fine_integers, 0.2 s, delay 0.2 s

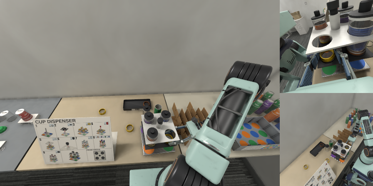R 278 -73 117, -7 90 -43, 100 8 1, 58. Base. Camera 2 130 773, 72 -4 -69, -6 -100 0
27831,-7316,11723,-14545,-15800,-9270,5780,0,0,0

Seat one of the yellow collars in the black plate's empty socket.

27832,-7314,11713,-14537,-15792,-9284,6999,3,0,0
